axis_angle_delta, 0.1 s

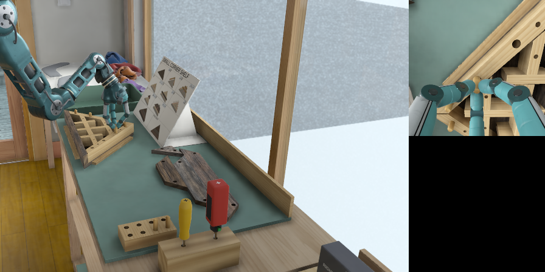R 453 218 98, -1 -2 -100, -86 51 0, 5, tips 0 -11 152, 10 6 152, -8 5 151. Base. Camera 99 -1331 725, 39 83 -39, 91 -41 4

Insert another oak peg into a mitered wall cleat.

position: -0.1 0.0 -1.8; rotation: -0.35 0.93 -0.07 0.1; gripper: 1.7; thumb: 0.1 2.3 -1.4; index: -2.7 -2.0 -2.4; middle: 2.4 -1.4 -1.8
base: 0.0 0.0 0.0
